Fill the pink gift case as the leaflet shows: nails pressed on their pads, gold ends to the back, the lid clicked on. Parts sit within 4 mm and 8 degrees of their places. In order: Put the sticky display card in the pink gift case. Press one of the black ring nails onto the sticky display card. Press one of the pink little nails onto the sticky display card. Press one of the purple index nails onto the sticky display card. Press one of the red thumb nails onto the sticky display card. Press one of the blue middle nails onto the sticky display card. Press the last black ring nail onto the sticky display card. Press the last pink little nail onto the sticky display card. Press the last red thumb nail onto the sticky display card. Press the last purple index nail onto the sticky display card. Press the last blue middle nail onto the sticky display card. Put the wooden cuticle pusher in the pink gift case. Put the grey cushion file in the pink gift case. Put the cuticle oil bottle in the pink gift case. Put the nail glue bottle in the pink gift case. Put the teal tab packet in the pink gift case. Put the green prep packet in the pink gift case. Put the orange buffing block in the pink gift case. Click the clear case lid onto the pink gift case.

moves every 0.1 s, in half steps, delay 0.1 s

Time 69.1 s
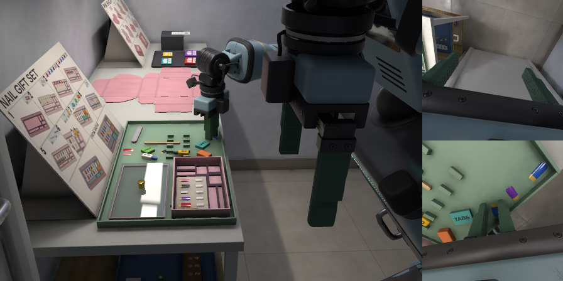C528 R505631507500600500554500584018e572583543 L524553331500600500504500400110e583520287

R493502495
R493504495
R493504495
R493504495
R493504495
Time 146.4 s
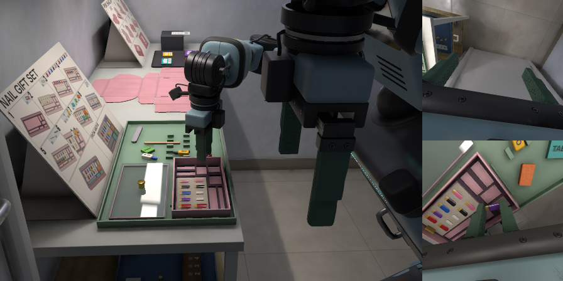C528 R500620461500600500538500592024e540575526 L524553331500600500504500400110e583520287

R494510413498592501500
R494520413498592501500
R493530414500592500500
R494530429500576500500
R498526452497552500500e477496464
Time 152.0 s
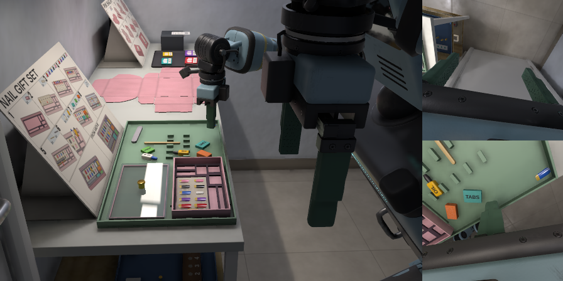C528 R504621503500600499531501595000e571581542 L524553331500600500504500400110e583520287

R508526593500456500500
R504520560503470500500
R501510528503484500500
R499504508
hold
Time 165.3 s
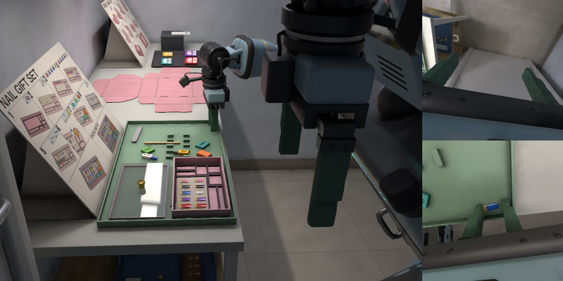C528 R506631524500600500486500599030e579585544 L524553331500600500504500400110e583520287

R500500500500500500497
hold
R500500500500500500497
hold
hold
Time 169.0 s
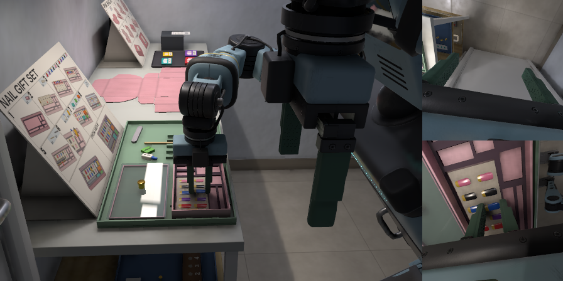C528 R497629437500600499600500506025e525572509 L524553331500600500504500400110e583520287

R500500500500498500510
R500500500502498499503
hold
R500498500
R500496500500502500500
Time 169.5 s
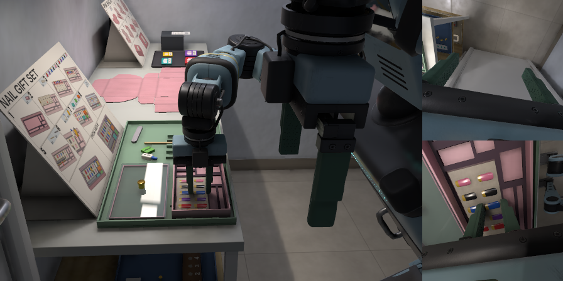C528 R497629437500600500600500506028e524572508 L524553331500600500504500400110e583520287

hold
hold
R499500498500500500480
R502498499
hold
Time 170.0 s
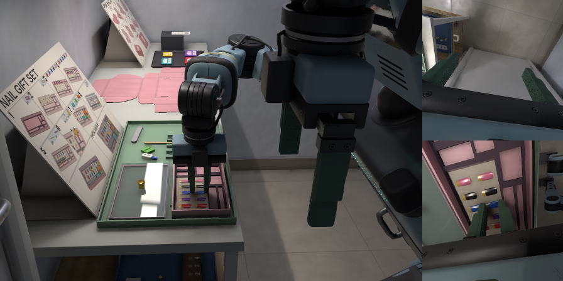C528 R497628436500600500600500505012e524572508 L524553331500600500504500400110e583520287

R500500500
hold
R500504500
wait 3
R500502500
hold
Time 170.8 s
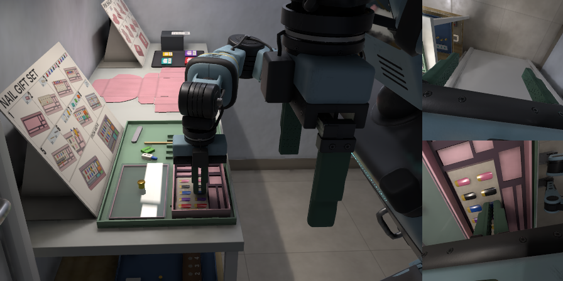C528 R497628436500600500600500505006e524572508 L524553331500600500504500400110e583520287

R500504500
R500504500
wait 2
R500498500
R500490503500498500500
R493478516500488500500
R485472534500474500500e518488521
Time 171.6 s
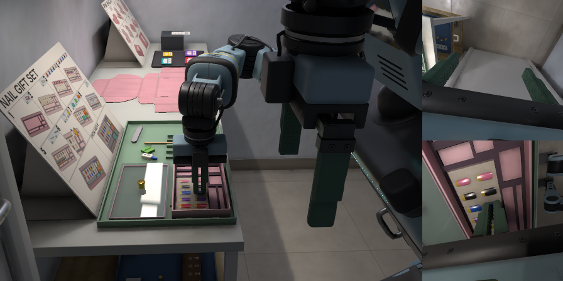C528 R497628437500600500600500506006e524572508 L524553331500600500504500400110e583520287

R471468564498452501500e530492535
R460468592500434500507e539504548
R455478601500428500500e539510546
R455494601500426500500e537510540
R457502600500424500500
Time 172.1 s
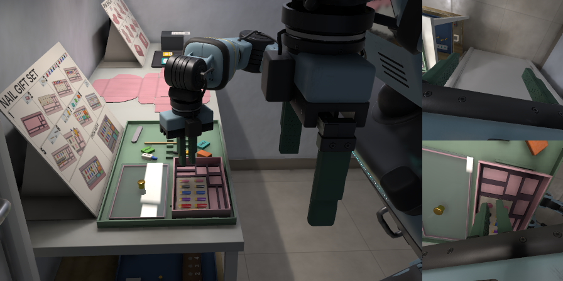C528 R490620453500600500589500546013e533571518 L524553331500600500504500400110e583520286

R455504601501424502500
R455512601501426502500
R457522600500426500500
R457530597500426500500
R465530580501440502500
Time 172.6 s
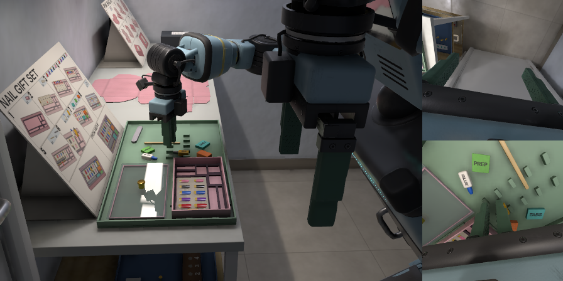C528 R476623484501600499531500595013e540576526 L524553331500600500504500400110e583520287

R476524555501460502500
R486514527501478502500
R497506508501492502500
hold
hold
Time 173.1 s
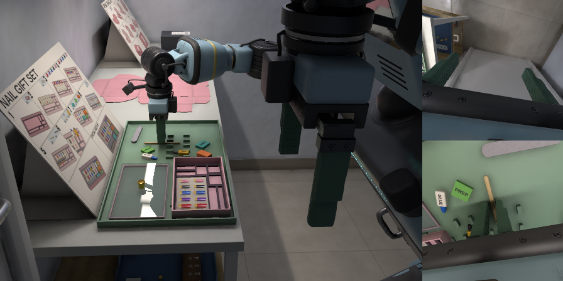C528 R470628497500600500498500600013e541579527 L524553331500600500504500400110e583520287

hold
hold
R499498498
hold
R499500498
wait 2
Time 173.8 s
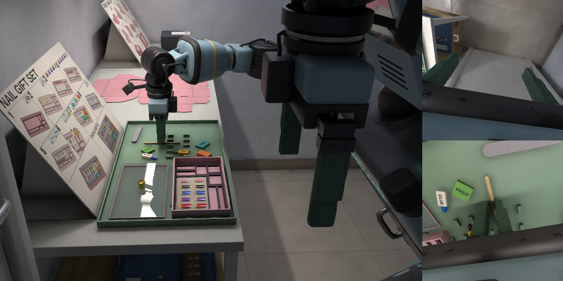C528 R470628497500600500498500600013e540579527 L524553331500600500504500400110e583520287

R500504500
R498508501
R498508501
R500506500
R502506499
hold
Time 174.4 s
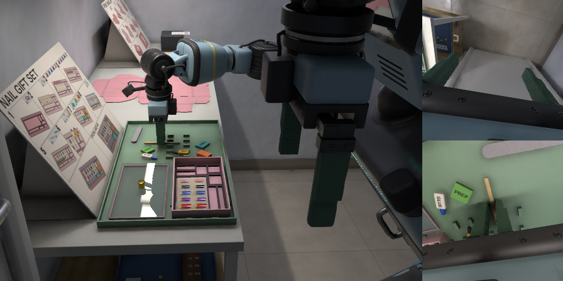C528 R470630497500600500498500600013e540580527 L524553331500600500504500400110e583520287

hold
R500500500500500500487
hold
hold
hold
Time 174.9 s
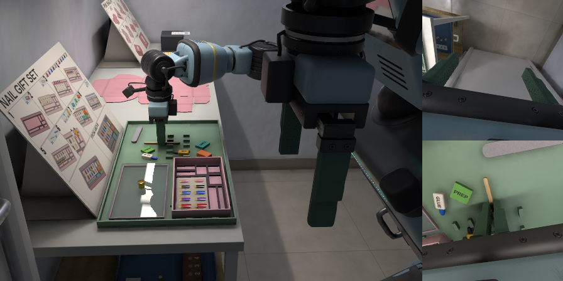C528 R470630497500600500498500600006e540580527 L524553331500600500504500400110e583520287

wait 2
R502486496500498500500e499488498
R507470489500492497500
R521454463499474490500
R535450433499456483500
R550460405496436477500
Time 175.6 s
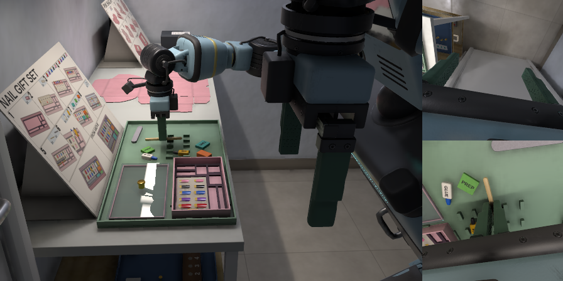C528 R473624493503600500489500599006e539577526 L524553331500600500504500400110e583520287

R564476385491422471500
R571490377486416468500e455488454
R569498375480414467500e453480445 Le502498499
R569506375474418467500e452490441
R569516375469420466500e451498437
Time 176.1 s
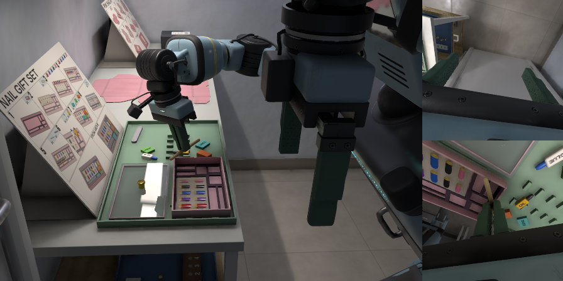C528 R489618462528596502428520566006e529572514 L524553331500600500504500400110e583520287

R565530382467426468500e454512434
R561538393467434470500e456530433
R545536420473454478500
R527530451481472487500
R510516478490488495500
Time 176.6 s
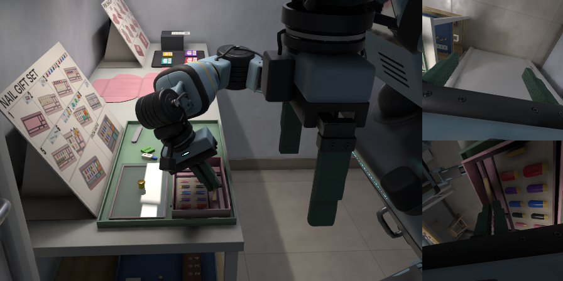C528 R506624435551586504414551506006e517577497 L524553331500600500504500400110e583519287

R503504495
hold
hold
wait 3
R498502501
hold
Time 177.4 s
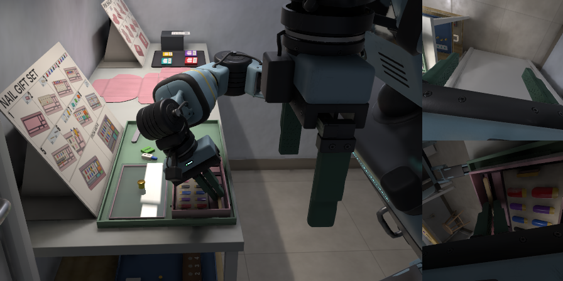C528 R508627430554584503416554496006e516579495 L524553331500600500504500400110e583519286

hold
hold
R503500497
R506502495
hold
R502504499
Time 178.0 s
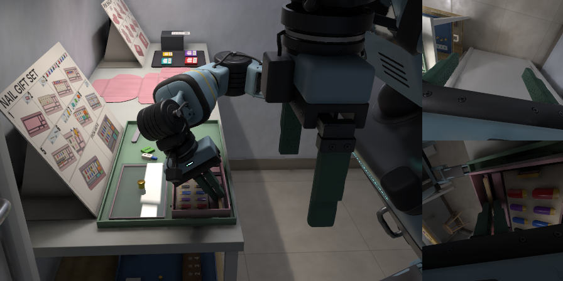C528 R508628430554584503416554496006e516579495 L524553331500600500504500400110e583519286

hold
R501502502
hold
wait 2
R497500500500500500510
R497500500500500500504
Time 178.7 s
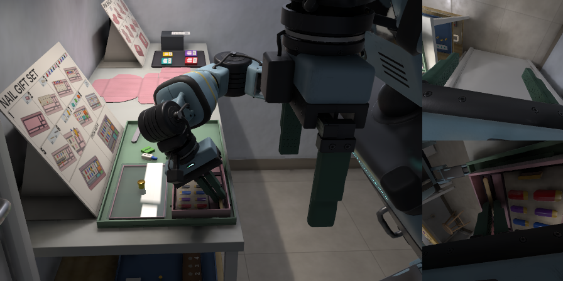C528 R509628430554584503416554496006e516580495 L524553331500600500504500400110e583519286

hold
hold
R497494500
R491486502
R483480514500500503500
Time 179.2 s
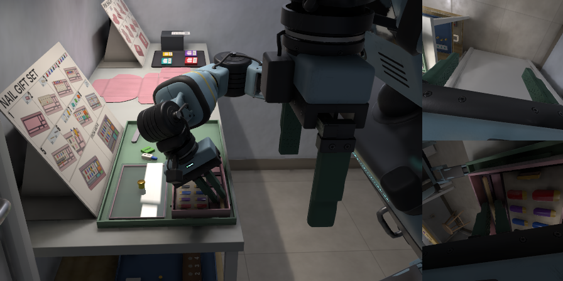C528 R508628430554584503416554496010e516579495 L524553331500600500504500400110e583519286

R476476531501500507500
R458472562500502513500e520462533
R439472589500502518511e529454546
R428482604500504521500e533474551
R423492613501504523500
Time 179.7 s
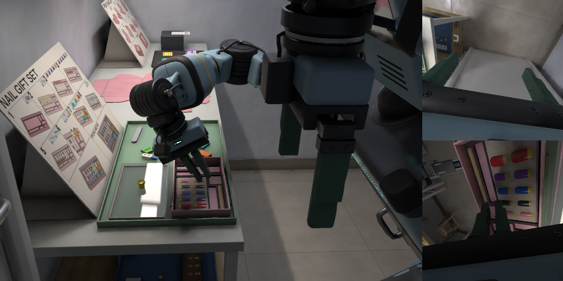C528 R500622440548588503412548497010e520572502 L524554330500600500504500400110e583520287

R421498614502504524500
R420502616502502524500
R421500614502502524500
R420502616501504526500e517500523
R420506616500504524500e514500517
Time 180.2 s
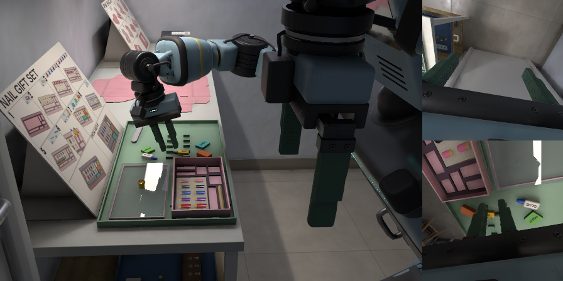C528 R476620474526597502403526500021e528572513 L524553331500600500504500400110e583520287

R420514616500504524500
R423526607501504523500
R431534595503502521500
R450532571501502517500
R468524543502502512500
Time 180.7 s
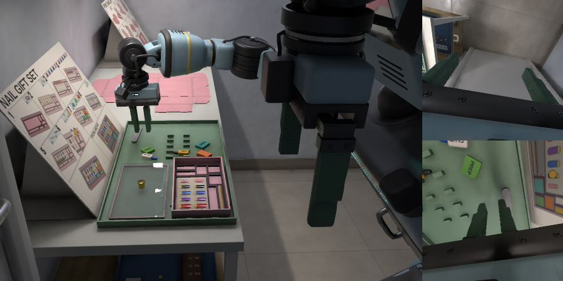C528 R457624502507600500400507504021e529575515 L524553331500600500504500400110e583520287

R484514519
hold
hold
R500500500498500501500
hold
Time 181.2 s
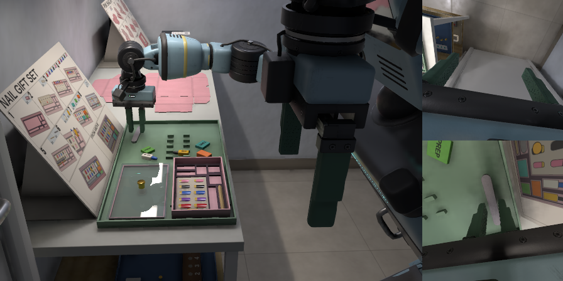C528 R451628510500600501400500505021e528577514 L524553331500600500504500400110e583520287

hold
R499504498
R499508498
R500508500
R500508500
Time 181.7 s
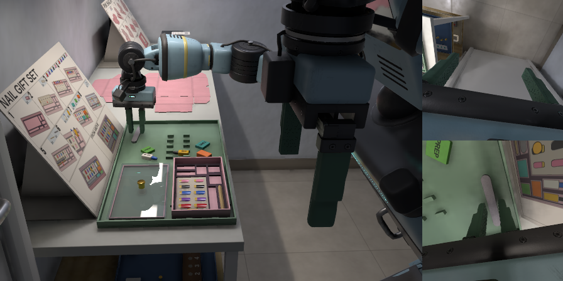C528 R451629510500600500400500505021e528577515 L524553331500600500504500400110e583520287

hold
R502504499
hold
R500500500
hold
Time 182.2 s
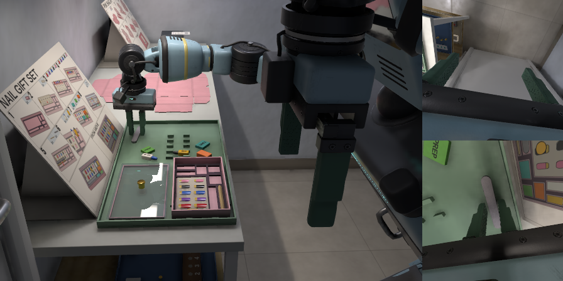C528 R451630510500600500400500505021e528578515 L524553331500600500504500400110e583520287

R500500500500498500489
R500500500
hold
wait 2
R500500500500502500495
hold
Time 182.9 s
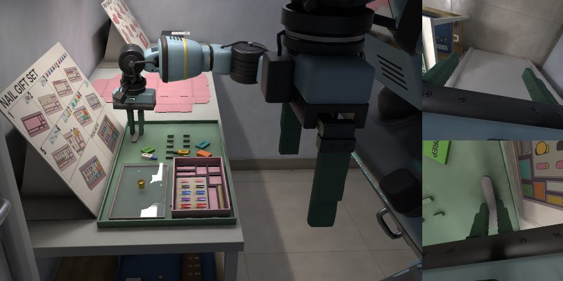C528 R451630510500600500400500504014e528578515 L524553331500600500504500400110e583520287

R500500500500500500500
hold
R503490492
R513472478
R532458454500498500500
R550450426500496500500
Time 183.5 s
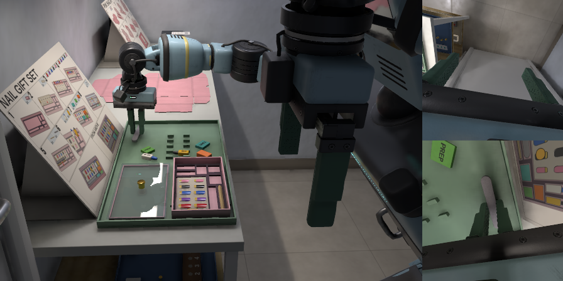C528 R453627508500600500400500504014e529577516 L524553331500600500504500400110e583520287

R564458403499496498500e529474522
R572478391499496498500
R577496387
R576500385499496498500
R576500385499496498500
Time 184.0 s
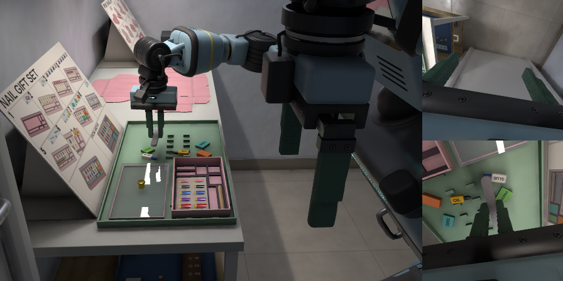C528 R470619482499600501400499501014e536572522 L524553331500600500504500400110e583520287

R577502384499496498500e486488483
R577504384499496498500e479484476
R576506385499496498500e470486465
R573512388499496498500e464486455
R569522393499496498500
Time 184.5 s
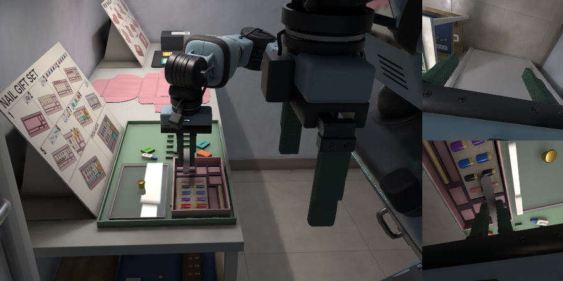C528 R491620451499600501400499497014e531569516 L524553331500600500504500400110e583520287

R556528415
R539530443499498498500
R521526469
R508518488
R500510497
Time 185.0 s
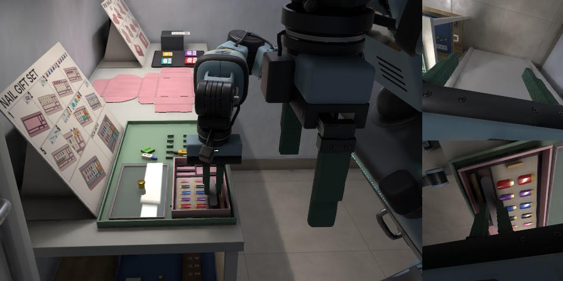C528 R505626431499600500400499495014e523569506 L524553331500600500504500400110e583520287

hold
R500502500
hold
R500500500
R499500498
R500500497
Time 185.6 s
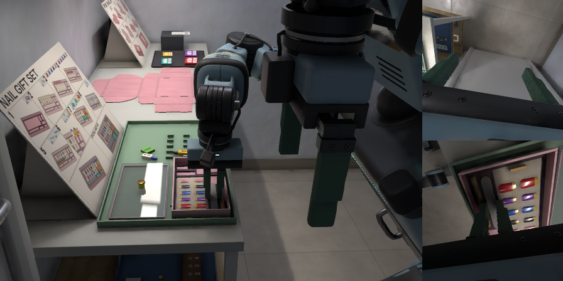C528 R505628431500600500400500495014e523570505 L524553331500600500504500400110e583520287

R502502496
R500504497
hold
R500504500
hold
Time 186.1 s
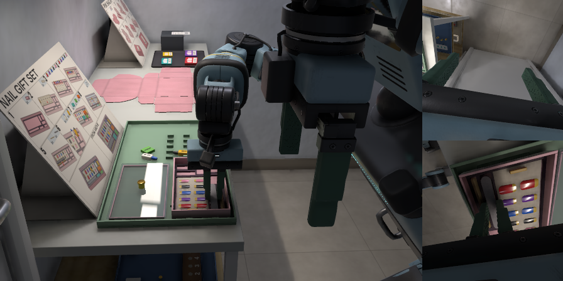C528 R505628430500600500400500495014e523570505 L524553331500600500504500400110e583520287

hold
R500500500
R500498500
R500496500
hold
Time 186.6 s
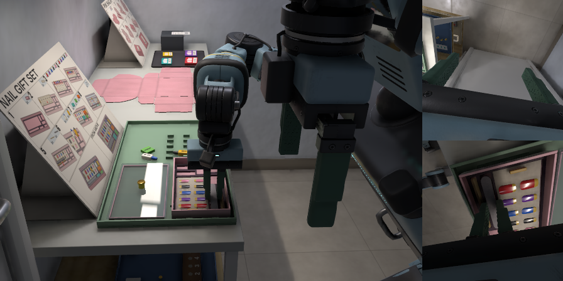C528 R505628430500600500400500495014e523570505 L524553331500600500504500400110e583520287

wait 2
R500502500
hold
R500502500500498500500
R500504500
R500504500
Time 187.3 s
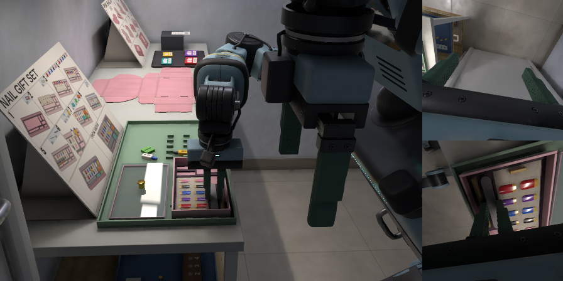C528 R505628430499600500400499494014e523570505 L524553331500600500504500400110e583520287

hold
hold
R500500500
R500496500
hold
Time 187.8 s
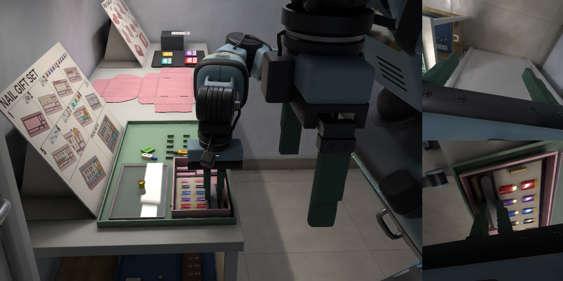C528 R505628430500600500400500494014e523570505 L524553331500600500504500400110e583520287

hold
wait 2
R500502500
hold
R500504500
hold
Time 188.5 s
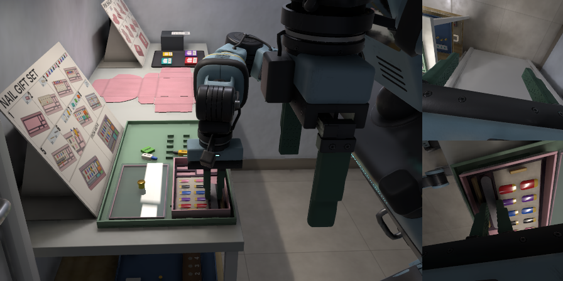C528 R505628430499600500400499494014e523570505 L524553331500600500504500400110e583520287

R500502500
hold
hold
R500500500
R500496500
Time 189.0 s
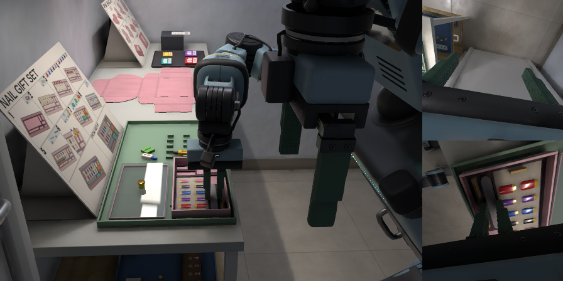C528 R505628430500600500400500494014e523570505 L524553331500600500504500400110e583520287

hold
hold
hold
R503500500
R504502499
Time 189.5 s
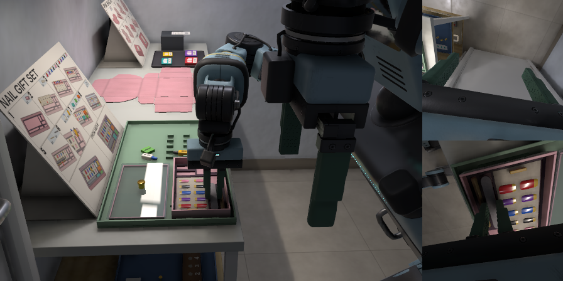C528 R505627430500600500400500494014e523570505 L524553331500600500504500400110e583520287

R503504500
hold
R500504500
hold
hold
R503502500
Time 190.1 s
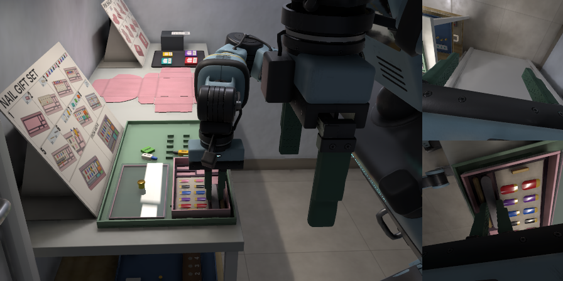C528 R505628430499600500400499494014e523570505 L524553331500600500504500400110e583520287

hold
R503502500
R503502500
R506502500
hold
